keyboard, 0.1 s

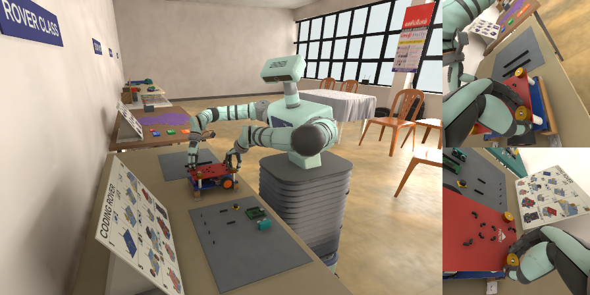R -131 460 986, 0 100 1, -28 1 -96, 17, tips 12 25 104, 20 54 105, 6 56 105. L 50 456 949, 2 100 -1, 73 -2 -69, 27, tips 13 -20 105, 20 -60 106, 5 -58 105. Base. Camera 560, 0 35 94, 100 1 0

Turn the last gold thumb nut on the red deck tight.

R> e11 x15 L> q11 x3 thumb -1 -2 0 index 0 1 0 middle 0 1 1
